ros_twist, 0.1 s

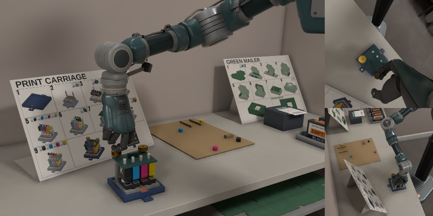R 533 -5 133, 56 -24 -79, -73 31 -61, 31, tips 15 23 124, 24 70 125, 7 70 125, -10 40 66, -21 39 59. Base. Camera 53 692 445, 42 -87 -26, -90 -44 1

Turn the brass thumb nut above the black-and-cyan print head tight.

twist: {linear: {x: 0.003, y: 0.028, z: 0.001}, angular: {x: -0.01, y: 0.02, z: 2.10}}
gripper: {position: 0.032}
thumb: {thumb_x: 0.000, thumb_y: 0.000, thumb_z: 0.000}
index: {index_x: 0.000, index_y: 0.000, index_z: 0.000}
middle: {middle_x: 0.000, middle_y: 0.000, middle_z: 0.000}
ring: {ring_x: 0.000, ring_y: 0.000, ring_z: 0.000}
little: {little_x: 0.000, little_y: 0.000, little_z: 0.000}
cmd_vel: {linear: {x: 0.000, y: 0.000}, angular: {z: 0.00}}
